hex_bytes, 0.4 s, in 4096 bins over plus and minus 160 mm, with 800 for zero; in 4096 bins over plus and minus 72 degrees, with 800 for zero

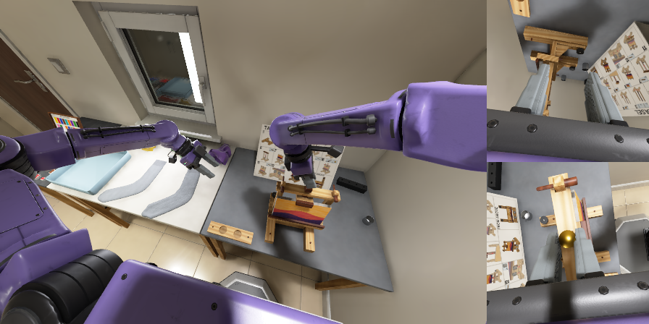R 211 426 281, 49 87 -11, -23 0 -97, 20. L -121 513 393, 64 76 -13, 21 -1 98, 46. Base. Camera 788, 0 77 64, 100 0 0

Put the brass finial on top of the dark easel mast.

7E27EF83F8078007F4FFF800800800800800800821800800800
